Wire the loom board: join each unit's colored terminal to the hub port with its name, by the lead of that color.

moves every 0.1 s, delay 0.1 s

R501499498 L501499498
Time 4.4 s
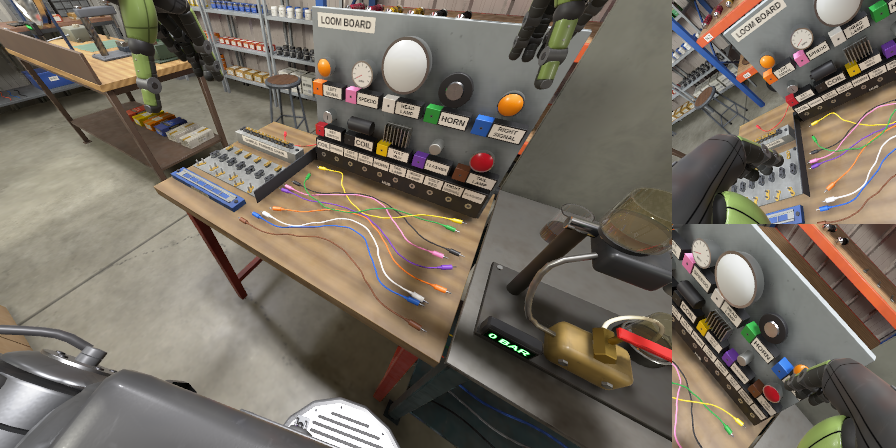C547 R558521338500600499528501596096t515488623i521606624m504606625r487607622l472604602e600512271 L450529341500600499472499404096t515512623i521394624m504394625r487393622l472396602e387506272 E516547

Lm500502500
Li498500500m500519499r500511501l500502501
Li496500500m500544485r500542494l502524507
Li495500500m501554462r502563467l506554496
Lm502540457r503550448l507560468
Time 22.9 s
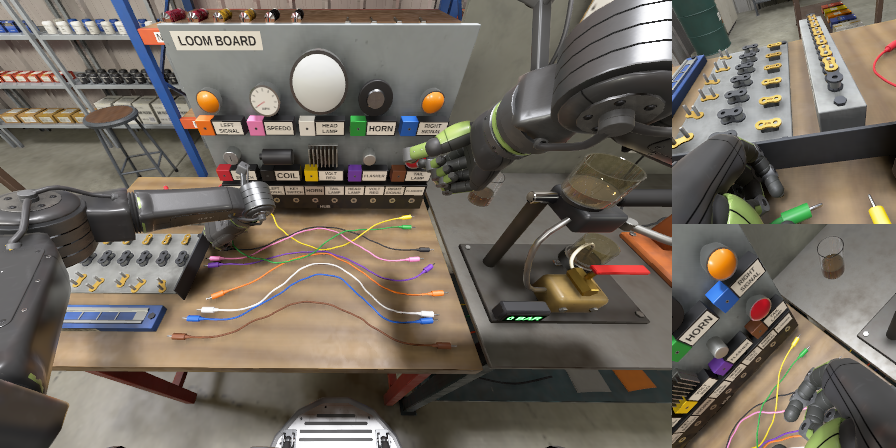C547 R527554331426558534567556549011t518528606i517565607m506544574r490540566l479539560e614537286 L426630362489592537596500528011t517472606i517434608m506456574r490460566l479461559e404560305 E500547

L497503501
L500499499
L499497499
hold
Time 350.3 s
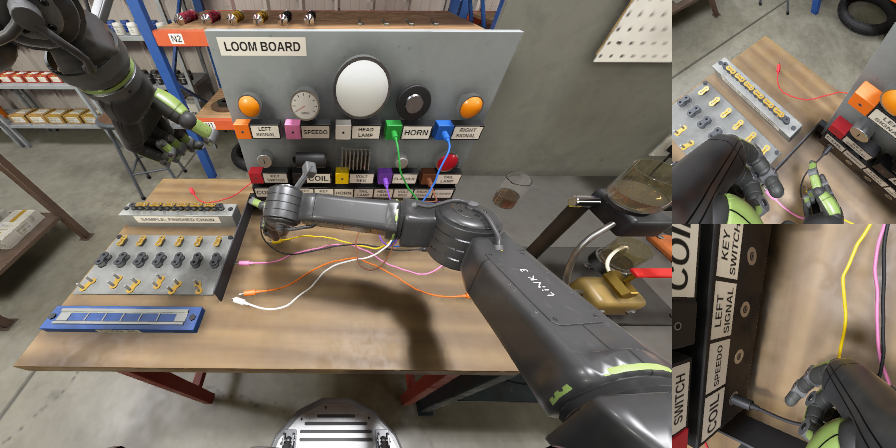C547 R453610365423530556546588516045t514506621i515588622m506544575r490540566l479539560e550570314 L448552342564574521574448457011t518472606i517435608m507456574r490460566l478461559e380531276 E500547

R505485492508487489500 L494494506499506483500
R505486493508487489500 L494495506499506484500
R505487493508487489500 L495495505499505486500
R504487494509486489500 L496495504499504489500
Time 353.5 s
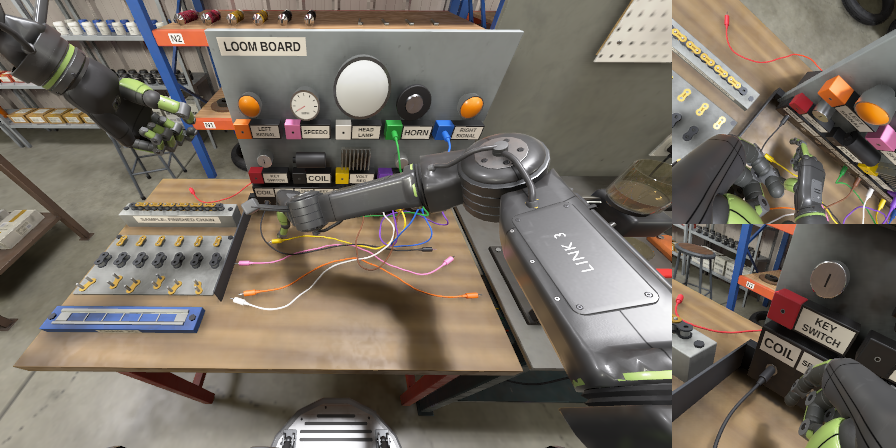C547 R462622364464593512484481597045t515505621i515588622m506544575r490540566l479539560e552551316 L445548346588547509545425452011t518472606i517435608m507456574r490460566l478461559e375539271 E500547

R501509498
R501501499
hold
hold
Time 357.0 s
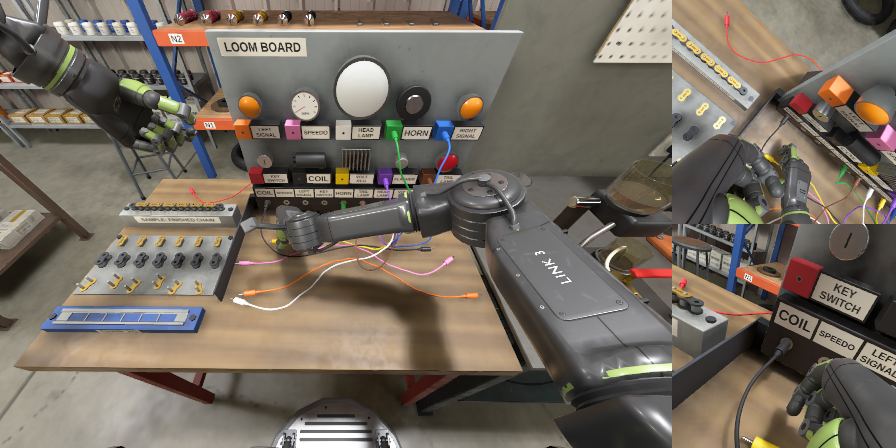C547 R461628359463592510488485598019t517522607i517569608m506544575r490540566l479539560e553561316 L445548346588547509545425451011t518472606i517435608m507456574r490460566l478461559e375539271 E500547

R504501501495500501500t500500499i500498499l500500499
R504501501495501501500t500501498i501492497m500500497r500501498l500501498
R504501500496501501500t501500500i500498500m501500500r500501500l500501500
R504502500496500501500t500502501m500500501
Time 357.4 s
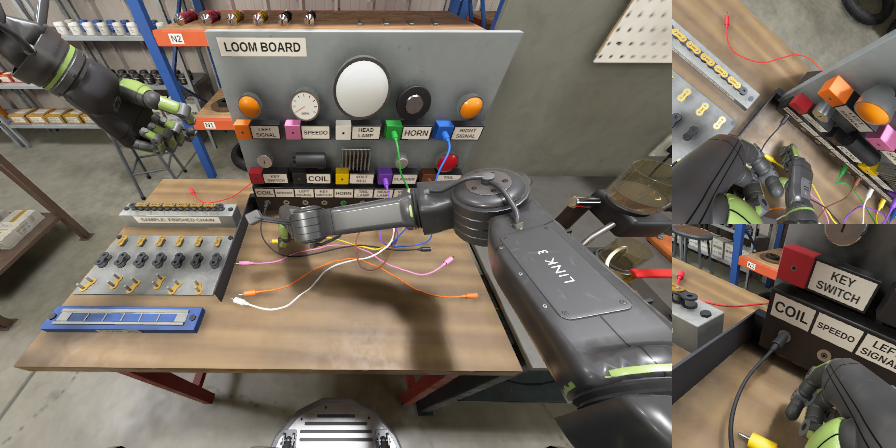C547 R462629360462592503489492599013t517526605i518564606m506544573r490541565l478539559e554561316 L445548346588547509545425452011t518472606i517435608m507456574r490460566l478461559e375539271 E500547

R504502501495500501500t500502500i500498500m500500501r500500501
R504502501495500501500t500508497i501492497m500500498r500500498l501500498
R504501500495500500500t500502499i500498499m501500500r500499500l501500500
R503500499497500500500t500499501i499503501m500500501
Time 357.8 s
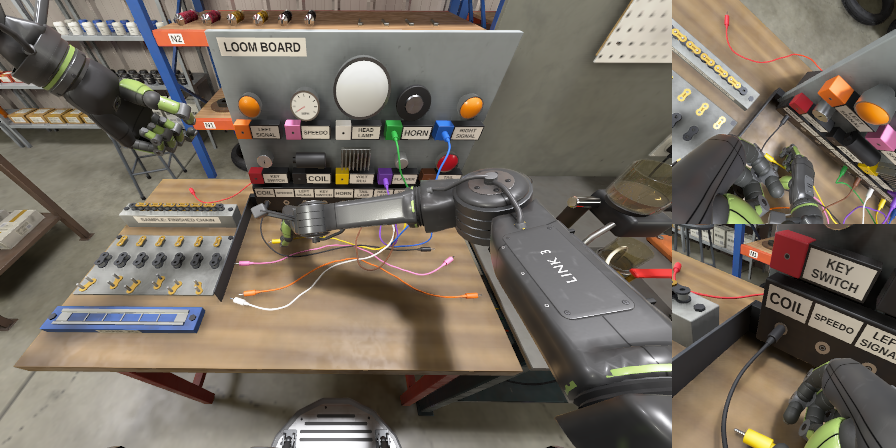C547 R463630360461592496489499599005t517531604i518560606m507543573r490540565l479540559e555560316 L444548346588547509545425452011t518472606i517435608m507456574r490460566l478461559e375539271 E500547

R501499499i499505502r500500501
hold
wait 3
R501500498
hold
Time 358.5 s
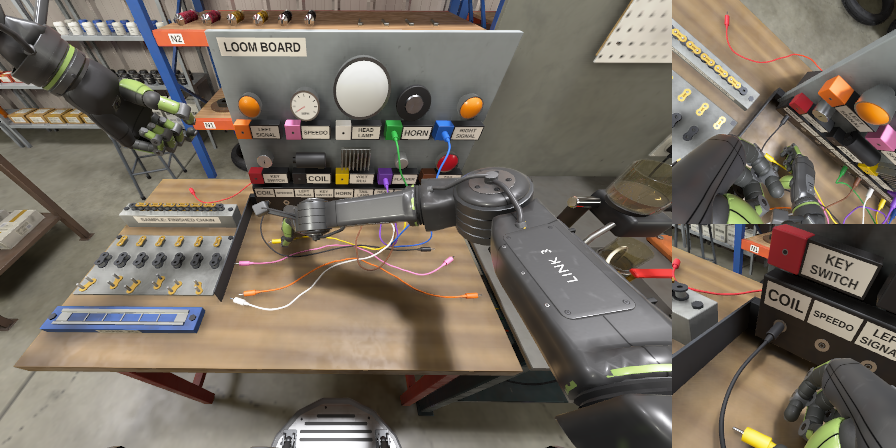C547 R463630360461592496489500599011t517528606i517565608m506543574r490540566l479540560e555560316 L444548346588547509545425452011t518472606i517435608m507456574r490460566l478461559e375539271 E500547

hold
hold
R500499499
R498500498
R496501497
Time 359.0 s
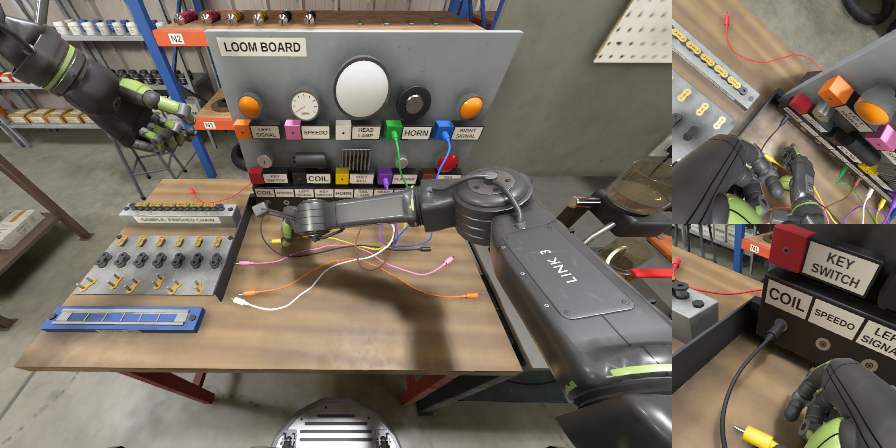C547 R463631360461592496489500599011t517528606i517565608m506543574r490540566l479540560e554561316 L444548346588547509545425452011t518472606i517435608m507456574r490460566l478461559e375539271 E500547

R496501497
R497501497
R497501497
R496501497
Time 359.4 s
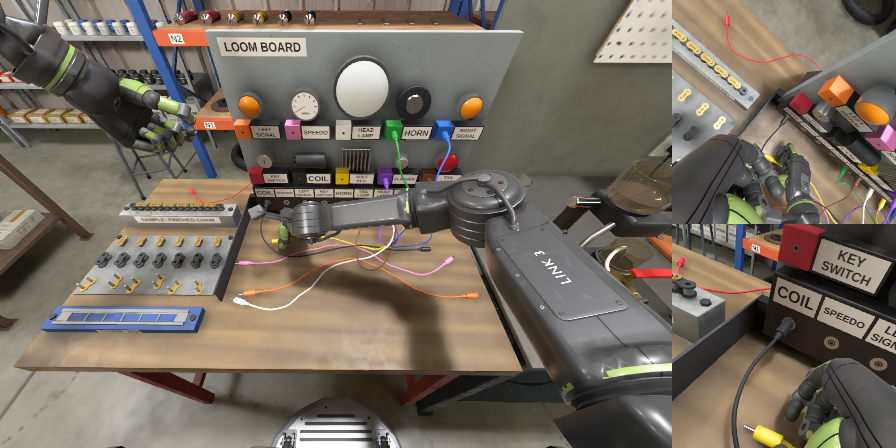C547 R460632359461592496489500599011t517528606i517565608m506543574r490540566l479540560e552562316 L444548346588547509545425452011t518472606i517435608m507456574r490460566l478461559e375539271 E500547

R497502497
R500503498
R501504499
R501504499
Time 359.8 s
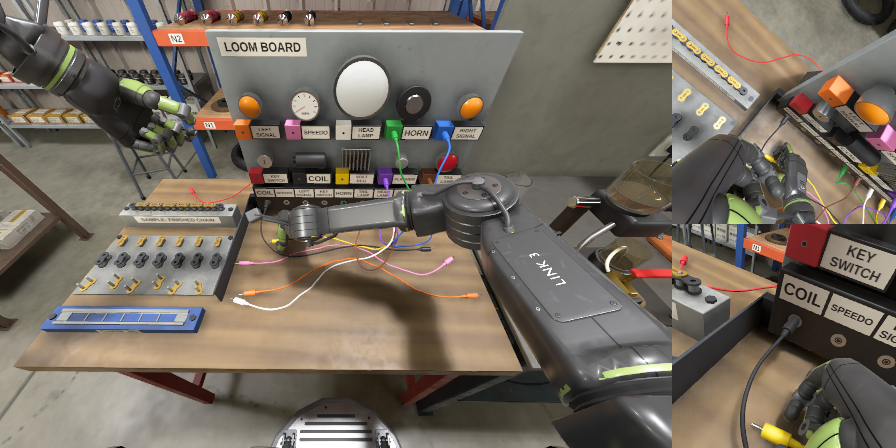C547 R460634359461592496489500599011t517528606i517565608m506543574r490540566l479540560e551563316 L445548346588547509545425452011t518472606i517435608m507456574r490460566l478461559e375539271 E500547

R501504499
R502504499
R501504499
R501505499
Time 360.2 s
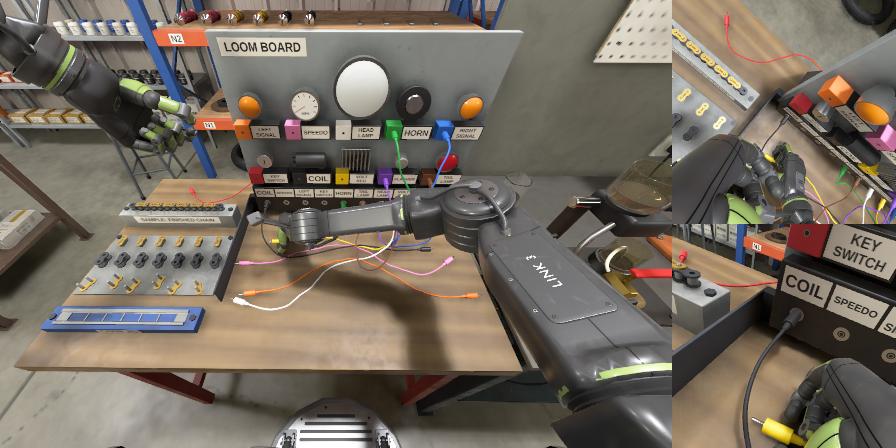C547 R460636359461592496489500599011t517528606i517565608m506543574r490540566l479540560e551564315 L445548346588547509545425451011t518472606i517435608m507456574r490460566l478461559e375539271 E500547

R501505499
R501499499
hold
hold
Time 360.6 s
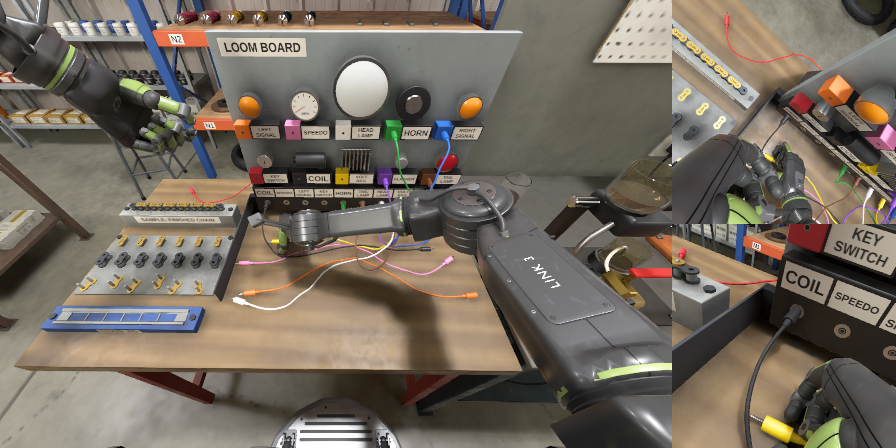C547 R460636359461592496489500599011t518528606i517565608m506543574r490540566l479540560e551565315 L444548347588547509545425451011t518472606i517435608m507456574r490460566l478461559e375539272 E500547

hold
Rt500500501
hold
Rt500502501i500498500
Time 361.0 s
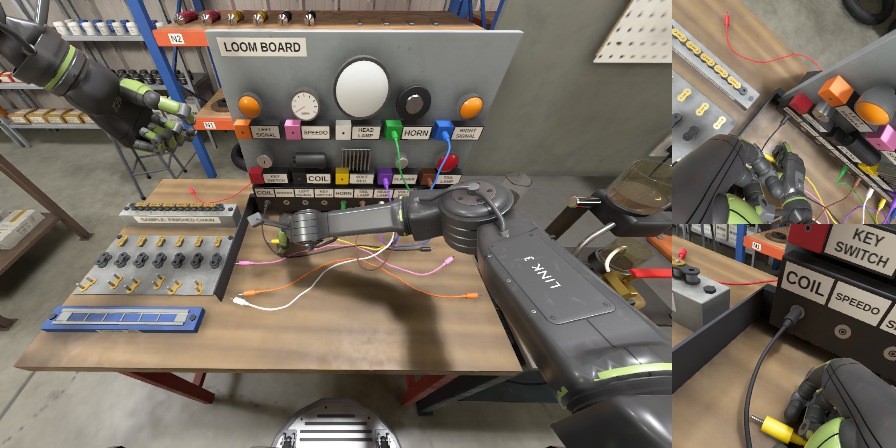C547 R460636359461592496489500599011t518529606i517565608m506543574r490540566l479540560e551565315 L445548346588547509545425452011t518472606i517435608m507456574r490460566l478461559e375539271 E500547

R501499499t500505500i501495500
hold
Ri501495500
Ri500495500
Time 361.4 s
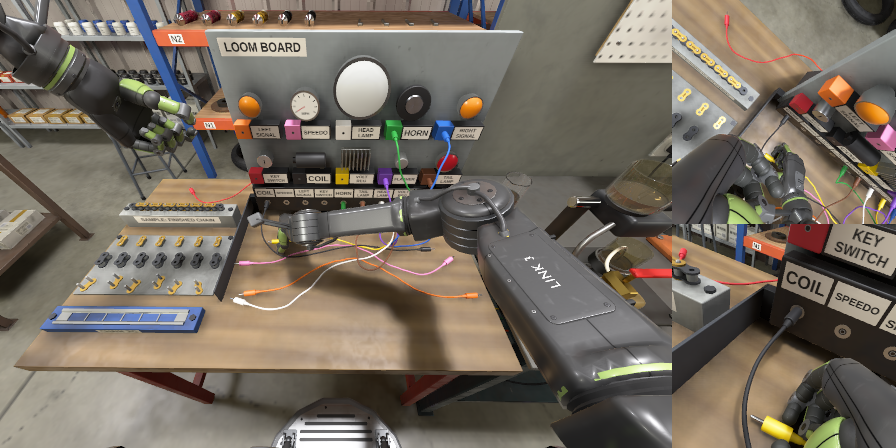C547 R460636359461592496489500599004t518533606i519560608m506543574r490540566l479540560e551565315 L444548346588547509545425451011t518472606i517435608m507456574r490460566l478461559e375539271 E500547

Rt500501500i500495500
Rt500498500i500499500
Rt500500498i501498498m500500499r500500499l500500499
Rt500503498i501496497m500500497r500500497l500500497
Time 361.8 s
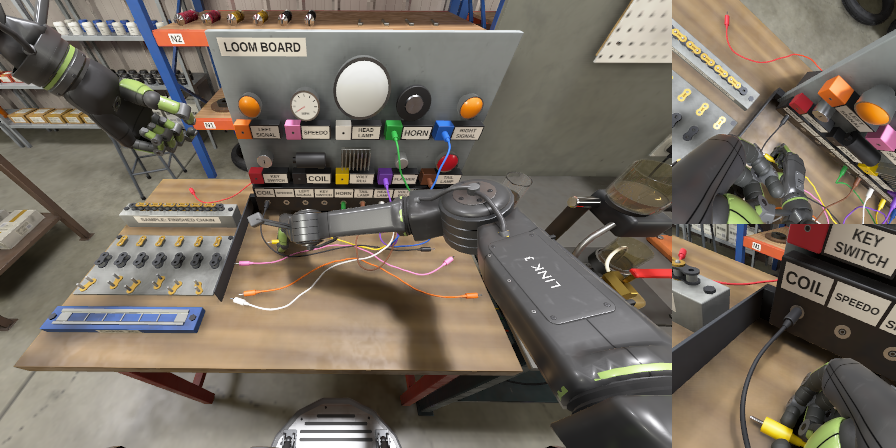C547 R460636359461592496489500599003t518532606i519558608m506543574r490540566l479540559e551565315 L444548346588547509545425452011t518472606i517435608m507456574r490460566l478461559e375539271 E500547

R501500499i500497498
Rt500502500i500498500m500500497r500500497l501500497
Rm500500497r500500497
Rm500500497l500500498
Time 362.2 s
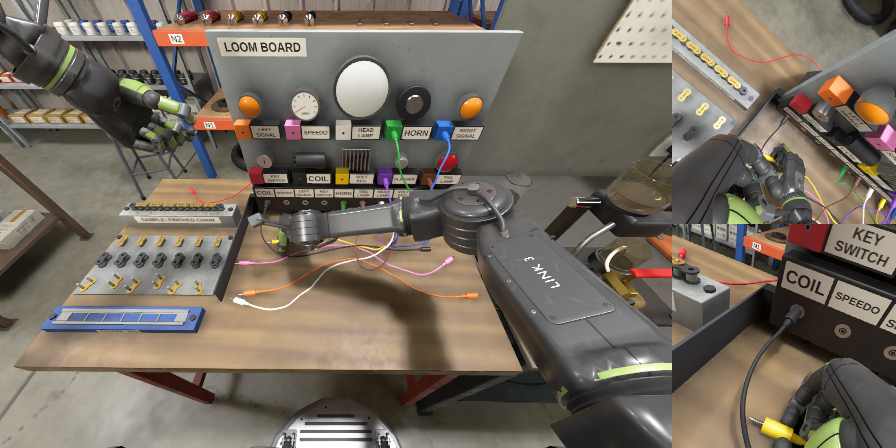C547 R460637359461592496489500599001t518534606i519557608m506544570r490540562l479540556e551565315 L445548346588547509545425451011t518472606i517435608m507456574r490460566l478461559e375539271 E500547

Rt500502499i500497499m500500497r500501498
Rt500503499i501496498m500500497r500501498l500501498
Rm500500497r500501498
Rt500504498i501495497r500501497l500501498
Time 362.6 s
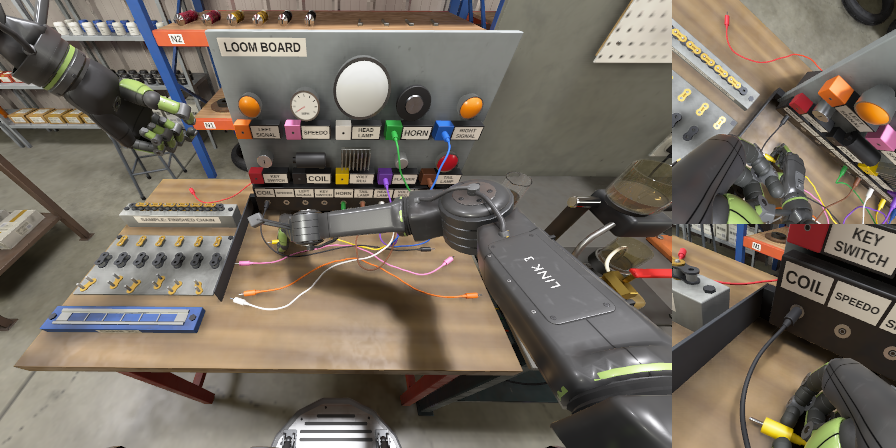C547 R460637359461592496489500599001t518534606i519557607m506544566r490541559l479541554e551565315 L444548346588547509545425452011t518472606i517435608m507456574r490460566l478461559e375539271 E500547

Rt500505498m500501498l500501498
R501494498t501509495i502491495
R502486497t502514493i503487493r500501499
R504476497m500500499
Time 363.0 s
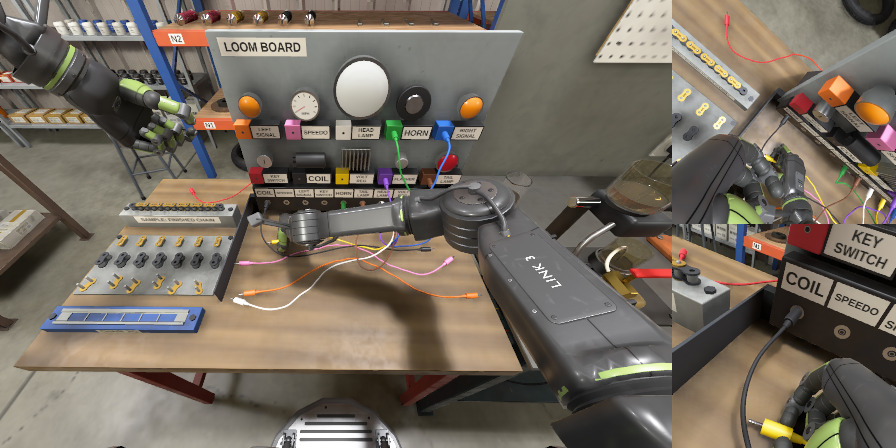C547 R460634358461592496489500599001t518535605i519556607m506545564r490542557l478542552e552563315 L444548346588547509545425452011t518472606i517435608m507456574r490460566l478461559e375539271 E500547

R508470496500501501500t501512494i502488494r499501499l500500499
R510470496499505503500t501507497i502492496m500501499r499501499
R512475497498512505500t501506498i502493497
R513480497498516506500t501506497
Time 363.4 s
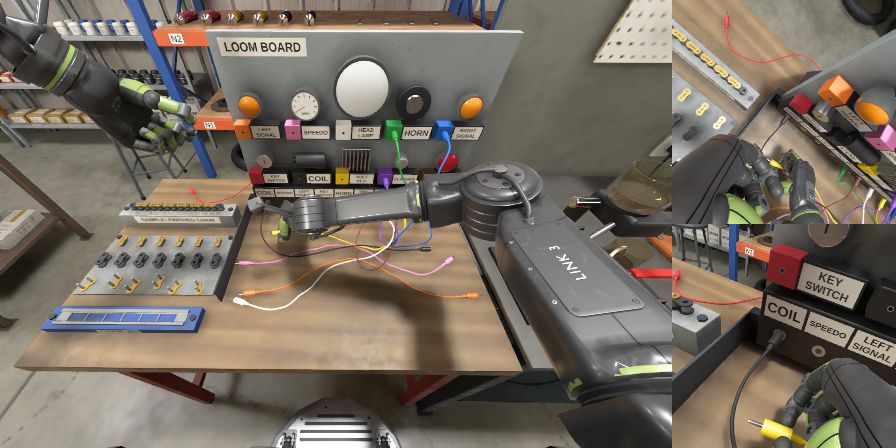C547 R464623357457590498498501600001t518535606i520556608m506545563r490543556l478542551e557557316 L445548346588547509545425451011t518472606i517435608m507456574r490460566l478461559e375539271 E500547

R514482496498517506500
R515484497498517506500
R516485497497517507500
R518487496497517507500t501508496i500493496
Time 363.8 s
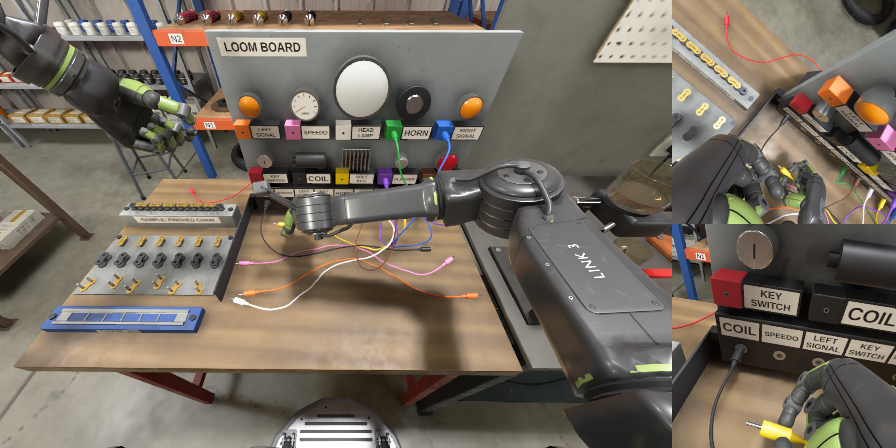C547 R470615357449585508526506596001t517534606i520556608m506545563r490543556l478542551e562557316 L444548346588547509545425451011t518472606i517435608m507456574r490460566l478461559e375539271 E500547

R519487496498517506500
R520489497498517506500i500492496
R520490497498517506500
R520492497497517506500
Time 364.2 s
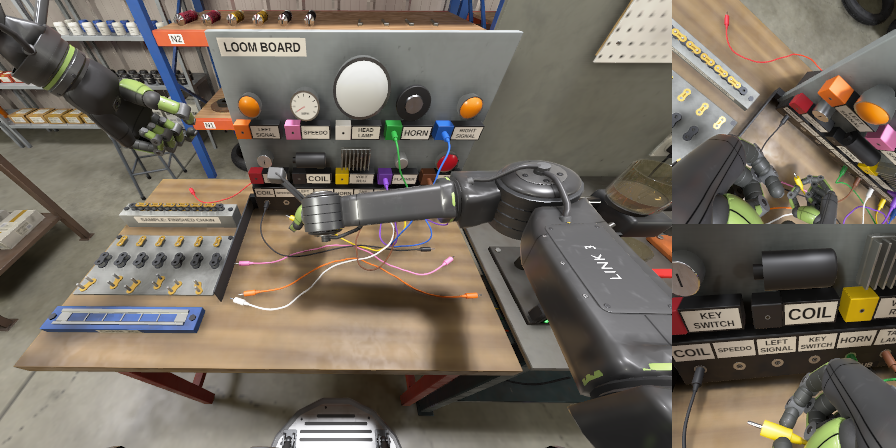C547 R477611356445581518546511588001t517535606i519556608m506545563r490543556l478542551e567557315 L444548346588547509545425451011t518472606i517435608m507456574r490460566l478461559e375539271 E500547

R519492498497517507500t502509496
R520493499498517507500e506499499
R519494499498517506500e505499499
R519495500498517506500
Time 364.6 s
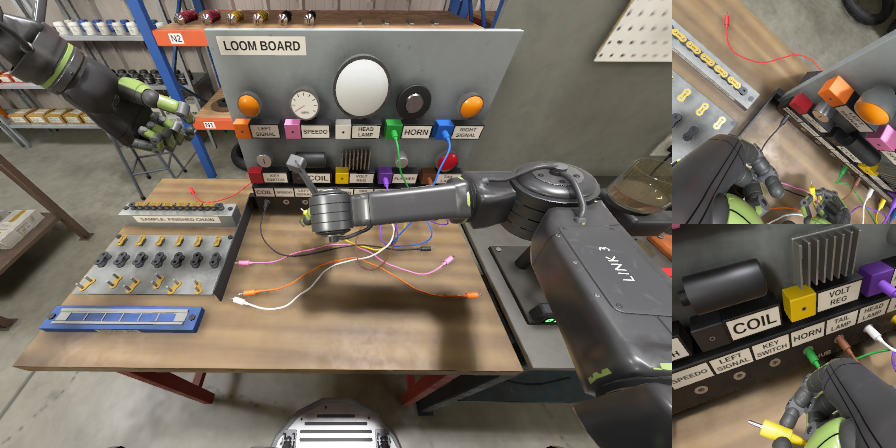C547 R485608356444577530566520573001t518535606i519556608m506545563r490543556l478542551e571557314 L444547346588547509545425452011t518472606i517435608m507456574r490460566l478461559e375538272 E500547

R518496501498517507500
R517498501497517507500
R515497502497517506500
R514497504498517506500
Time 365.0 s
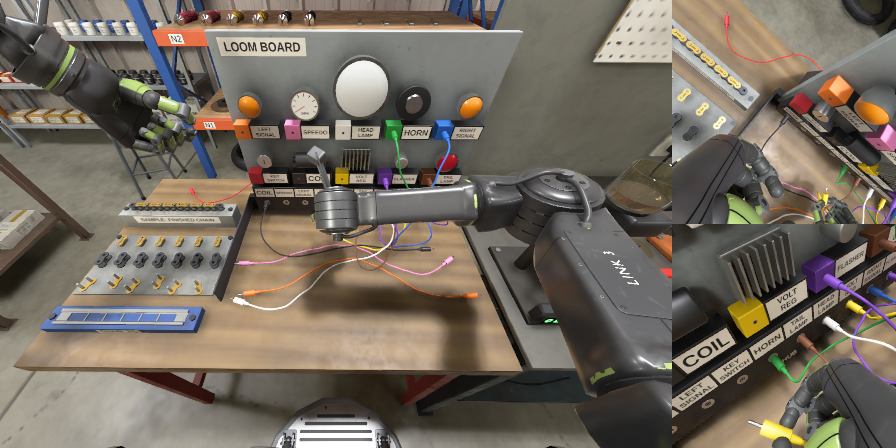C547 R492607358446573542580529553001t518535606i519556608m506545563r489543556l478542551e573559314 L444548346588547509545425452011t518472606i517435608m507456574r490460566l478461559e375539271 E500547

R513498506498517506500
R512499507498517507500
R510499508498517507500
R508499509498517506500
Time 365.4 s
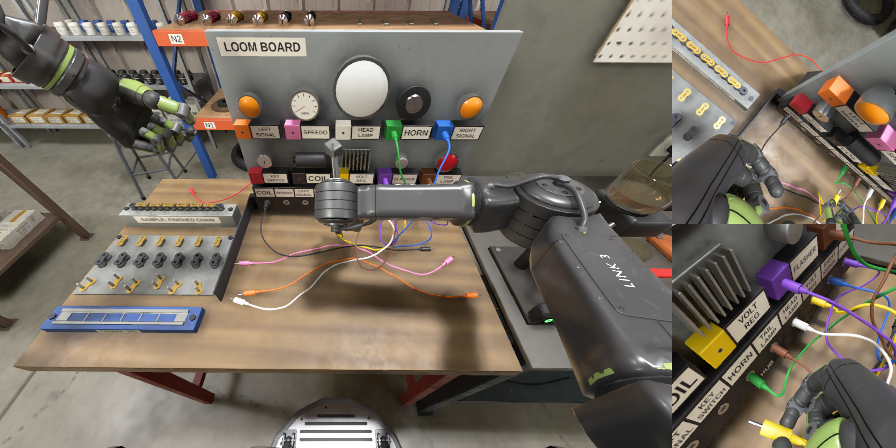C547 R497607361451569553587539530001t518535606i519556608m506545563r490543556l478542551e572562314 L444548346588547509545425452011t518472606i517435608m507456574r490460566l478461559e375539271 E500547

R507499510497517506500
R505499511498517506500
R505499512498516506500
R503499514499512505500
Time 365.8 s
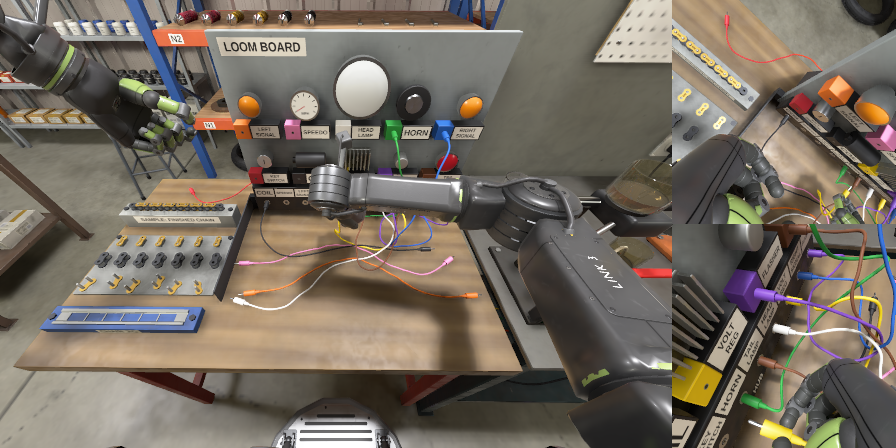C547 R500606367459567562588547506001t518535606i519556608m506545563r490543556l478542551e568563314 L444548346588547509545425452011t518472606i517435608m507456574r490460566l478461559e375539271 E500547

R503498517499508503500
R502498517500504502500
R502498516
R502499510
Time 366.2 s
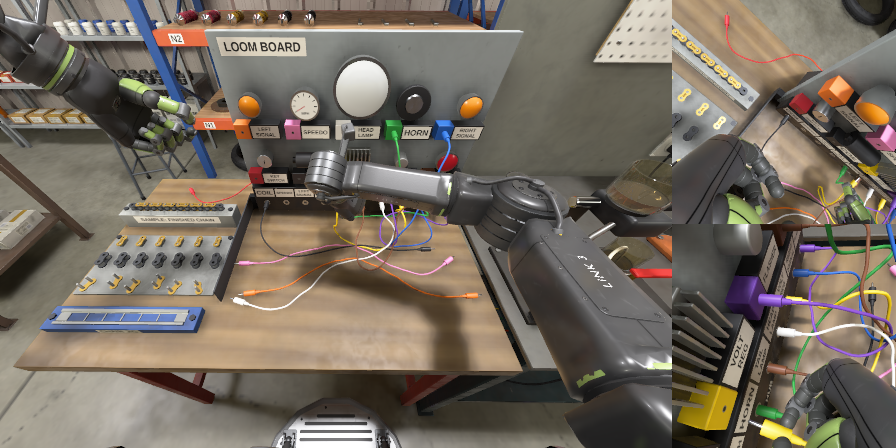C547 R500606375462566565587550499001t518535606i519556608m506545563r490543556l478542551e565563315 L444548346588547509545425452011t518472606i517435608m507456574r490460566l478461559e375539271 E500547

hold
R501499499
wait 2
R502498500
R503496502
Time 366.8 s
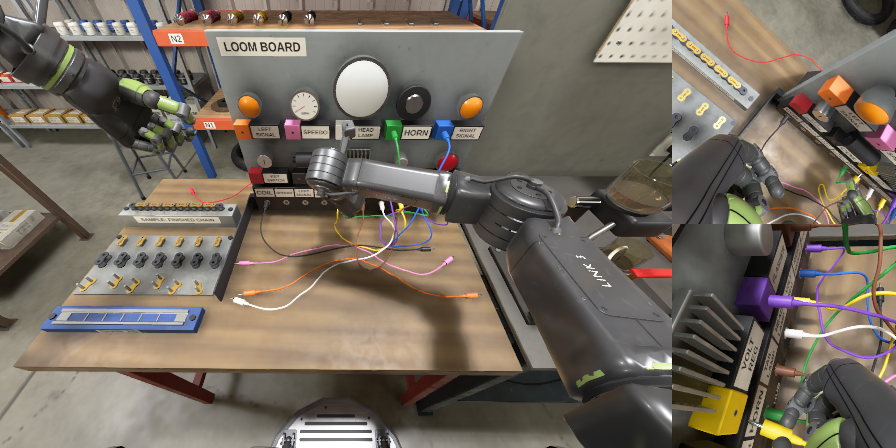C547 R500606376462566565587550500001t518535606i519556608m506545563r490543556l478542551e565563315 L444548346588547509545425451011t518472606i517435608m507456574r490460566l478461559e375539271 E500547

R503495503
R503495502
R503496502
R502498503
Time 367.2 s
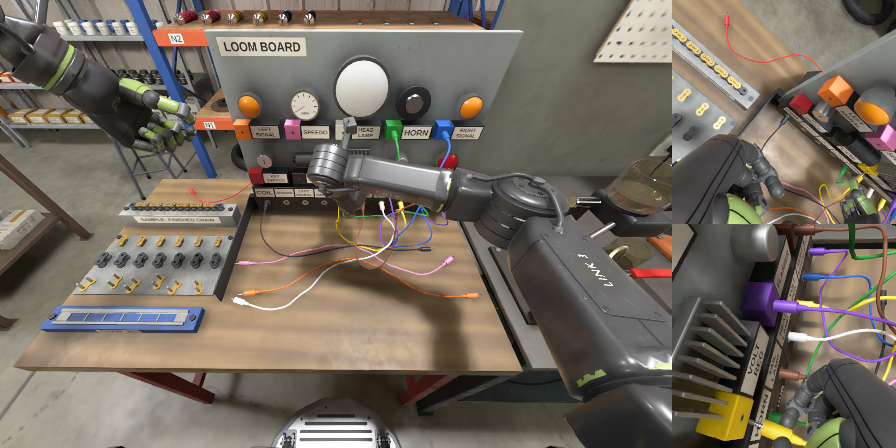C547 R501605377462566565587550500001t518535606i519556608m506545563r490543556l478542551e565562315 L444548346588547509545425452011t518472606i517435608m507456574r490460566l478461559e375539271 E500547

R501498503
R501498502
R502497502
R503495501500500500500
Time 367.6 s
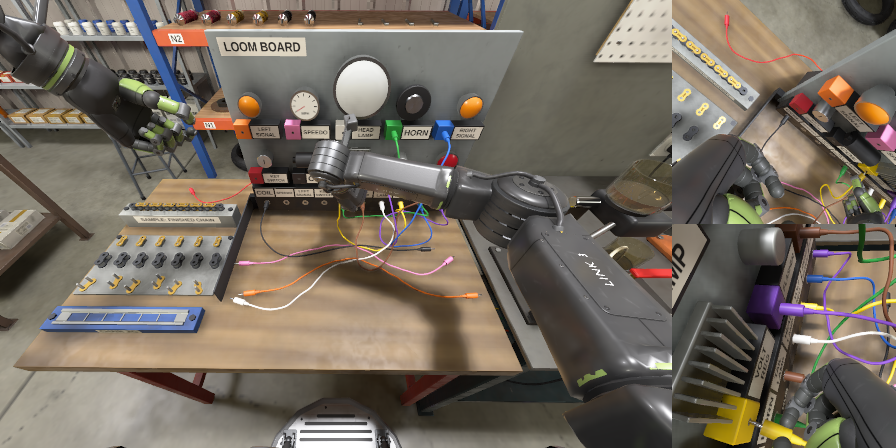C547 R502604379462566565587550500001t518535606i519556608m506545563r490543556l478542551e565562315 L444548346588547509545425452011t518472606i517435608m507456574r490460566l478461559e375539271 E500547

R503494500
R503494500t502509495i502491494
R503495501t502511494i502489493
R502496502t502514493i503487492
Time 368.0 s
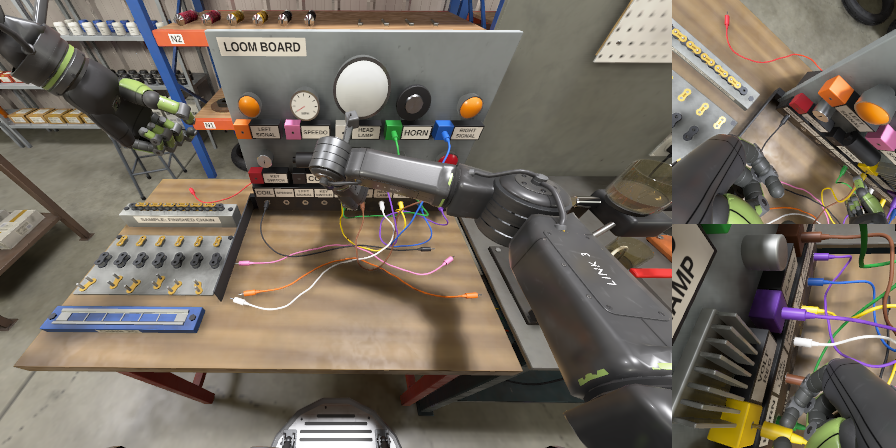C547 R502603379462566564587550499001t518535606i518556608m506545563r490543556l478542551e565561315 L444548346588547509545425451011t518472606i517435608m507456574r490460566l478461559e375539271 E500547

Rt501515492i503485491
Rt502516491i503484490
hold
Ri503484489
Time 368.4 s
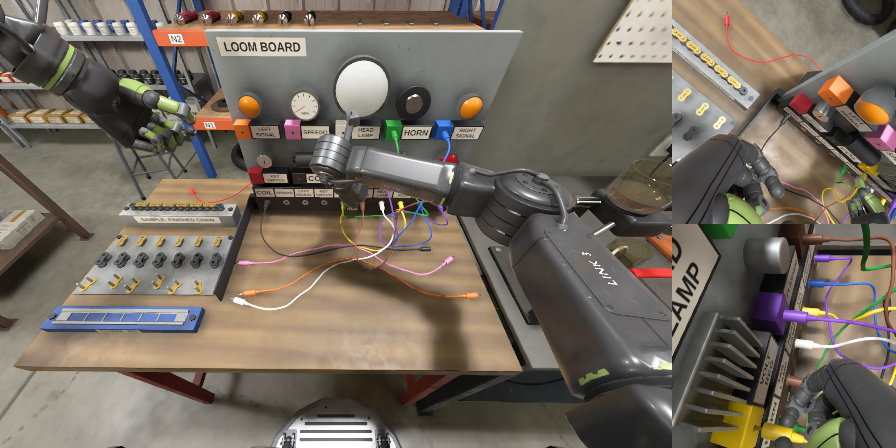C547 R502603380462567564587550499001t517535606i519557609m506545563r489543556l478542551e565561315 L444548346588547509545425452011t518472606i517435608m507456574r490460566l478461559e375539271 E500547

hold
hold
hold
hold
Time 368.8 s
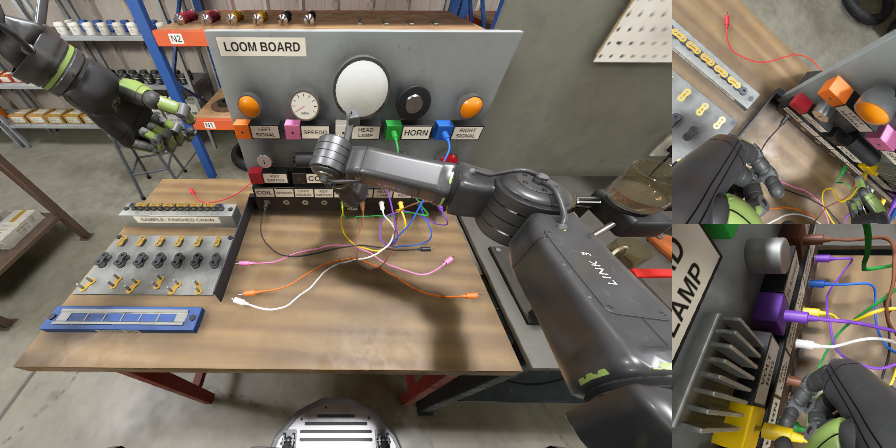C547 R502603380462567564587550499001t517535606i519557609m506545563r489543556l478542551e565561315 L444548346588547509545425452011t518472606i517435608m507456574r490460566l478461559e375539271 E500547

hold
hold
R501498500t503517490i504483488
R501498503t503518489i504481487
R500498506t503519489
